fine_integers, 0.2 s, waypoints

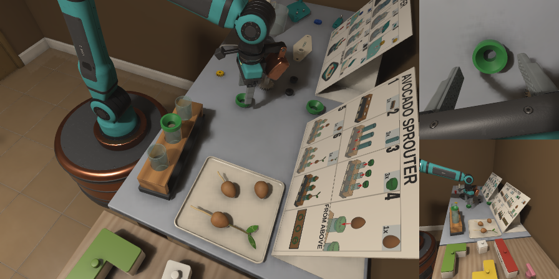R 659 -11 918, 0 -1 -100, -48 87 -1, 74. Camera 762 -615 1474, -20 56 -80, 94 35 1
65880,-1141,91818,-7859,30389,-92,7402

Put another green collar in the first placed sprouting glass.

65829,-1112,90608,-7863,30403,-25,7402
